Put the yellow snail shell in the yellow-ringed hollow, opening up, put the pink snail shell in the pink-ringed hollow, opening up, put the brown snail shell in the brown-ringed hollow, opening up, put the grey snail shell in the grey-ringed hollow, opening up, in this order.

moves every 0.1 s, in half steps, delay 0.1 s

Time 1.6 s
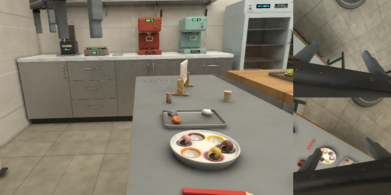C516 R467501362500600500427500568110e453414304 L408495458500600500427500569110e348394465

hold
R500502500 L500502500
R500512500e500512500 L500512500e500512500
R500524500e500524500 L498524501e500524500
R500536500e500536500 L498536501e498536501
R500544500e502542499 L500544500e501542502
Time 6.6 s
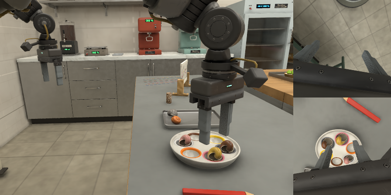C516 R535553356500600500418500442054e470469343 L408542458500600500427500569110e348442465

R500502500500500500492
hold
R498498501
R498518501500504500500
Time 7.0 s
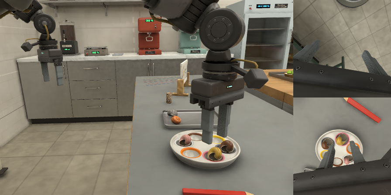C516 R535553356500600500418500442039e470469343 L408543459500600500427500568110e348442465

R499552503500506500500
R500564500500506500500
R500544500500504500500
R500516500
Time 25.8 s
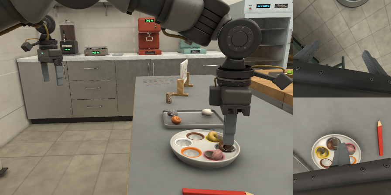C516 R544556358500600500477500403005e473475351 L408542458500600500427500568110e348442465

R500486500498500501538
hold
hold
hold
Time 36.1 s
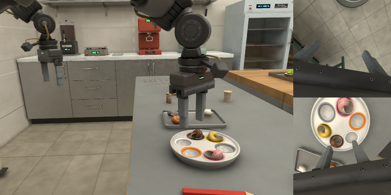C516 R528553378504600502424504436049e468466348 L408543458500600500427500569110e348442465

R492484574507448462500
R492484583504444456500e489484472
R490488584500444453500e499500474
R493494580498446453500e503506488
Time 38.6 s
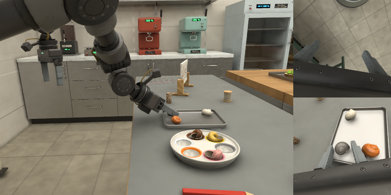C516 R523565428577557529535500406044e473479363 L408542458500600500427500569110e348442465

hold
R500500500500500500497
hold
hold
R500498500500500500496
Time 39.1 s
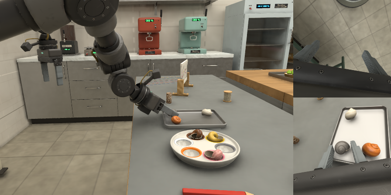C516 R523565428577557529535500406041e473479363 L408542458500600500427500569110e348442465

hold
R500498500500500500497
hold
hold
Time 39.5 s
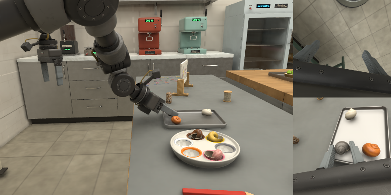C516 R523565428577557529535500406037e473479363 L408542458500600500427500568110e348442465

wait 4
R499480498
R499456498497500499500e494478483
R503430488488494497500e494474463
R508424474472486493500e491466458
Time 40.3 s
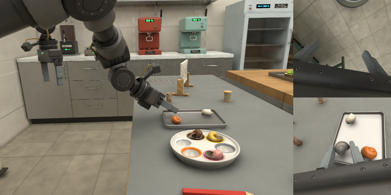C516 R523559427577557528536499407037e472477362 L408543459500600500427500568110e348442465

R515444460457478489500e488464466
R518474452445472486500e488470479
R520490444438470485500e495488476
R522492443438468485500e501498469
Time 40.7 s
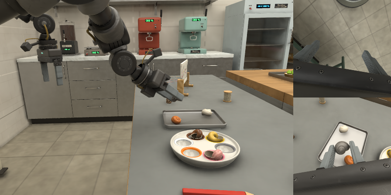C516 R526550419577559523549467420037e470470354 L408543458500600500427500569110e348442465

R522492443439468487500e498494472
R520494444438468489500e493488481
R519494445439468491500
R519494445439468491500
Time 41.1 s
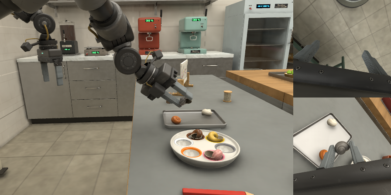C516 R530548409578560515558437449037e470469349 L408543458500600500427500569110e348442465

R519496445438468494500e500500476
R520498444438468494500e504508476
R520500444438468495500
R520500444437468496500
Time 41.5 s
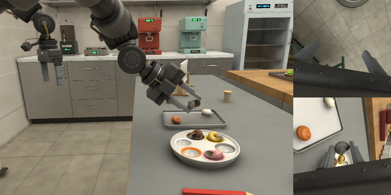C516 R535548396579561506561421502037e469468344 L408542458500600500427500568110e348442465

R519500445437468498500
R519502447437468498500
R520504444436468501500e500502485
R520506444437468503500e505512478
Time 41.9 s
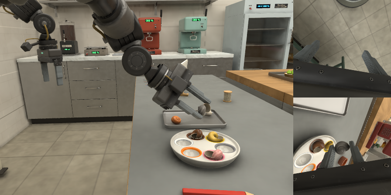C516 R538548386580560498555429544037e468466342 L408543459500600500427500568110e348442465

R520506444438468504500e502508481
R520506444438468504500e499500494
R519506445436470505500e498496501
R518506448439470506500e499496503
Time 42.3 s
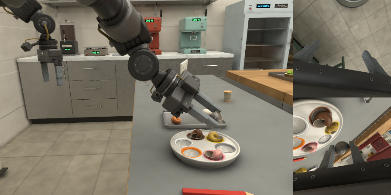C516 R543550374580560490542458581037e468467339 L408543458500600500427500569110e348442465

R518508452446474507500
R514506458454478506500
R508504474473486504500
hold
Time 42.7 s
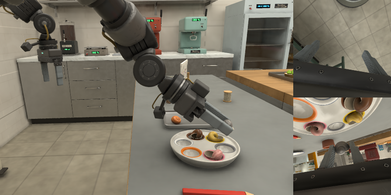C516 R546551364580557481524498597037e468467339 L408543458500600500427500568110e348442465

R500498500498500501500
hold
hold
R498532501
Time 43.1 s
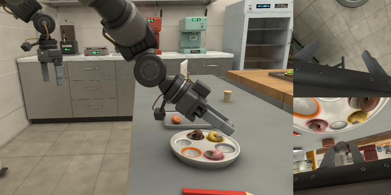C516 R547551363580558481523500597037e468466340 L408543459500600500427500569110e348442465

R497558499
R500554500
R503530501
hold
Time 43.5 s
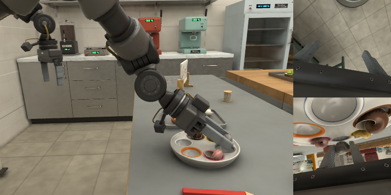C516 R547560363580558481523500597037e471471342 L408543458500600500427500569110e348442465

R497500499500498500508
hold
R500500500500500500500
hold
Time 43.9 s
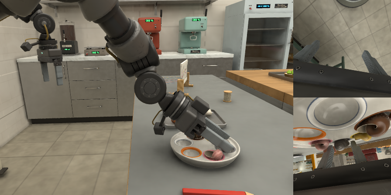C516 R547561363580558482522500597044e471472342 L408542458500600500427500569110e348442465

hold
hold
hold
R498478501
R496456502501500502530
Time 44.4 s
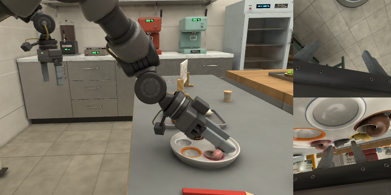C516 R547561363580558481523500597045e471472342 L408542458500600500427500568110e348442465

R485438505502500508500
R470434507504500518500
R453438513506500528500e466452465
R441448516509500538500
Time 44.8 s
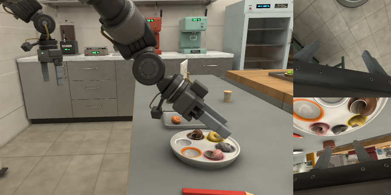C516 R544550364576562482523500597064e467464339 L408543459500600500427500568110e348442465

R434456520511500543500e462448485
R430458521509500544500e452436511
R432462520509500542500e452436525
R442470518508502536500e461452525
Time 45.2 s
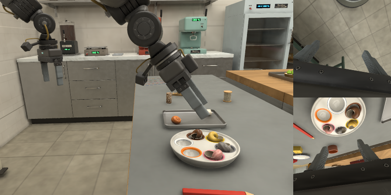C516 R531540368556582488522500597075e458453335 L408542458500600500427500569110e348442465

R466482512505502524500e476472515
R488496503502500510500e493490508
Re498498501
hold
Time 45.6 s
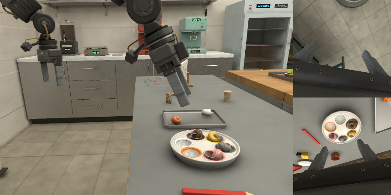C516 R523536370541591490523500597075e453446338 L408542459500600500427500568110e348442465

hold
hold
hold
hold
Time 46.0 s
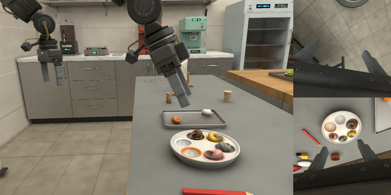C516 R523536370541591491523500597075e453446338 L408542458500600500427500569110e348442465

hold
hold
hold
hold
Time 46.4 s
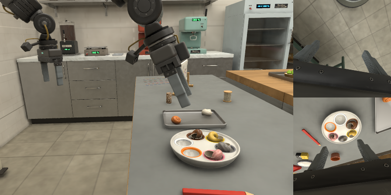C516 R523536370541591491523500597075e453446338 L408542458500600500427500569110e348442465

hold
hold
hold
hold
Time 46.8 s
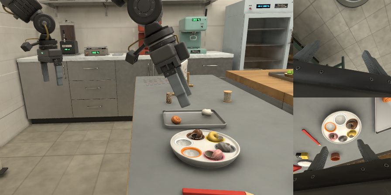C516 R523536370541591491523500597075e453446338 L408542458500600500427500569110e348442465

done
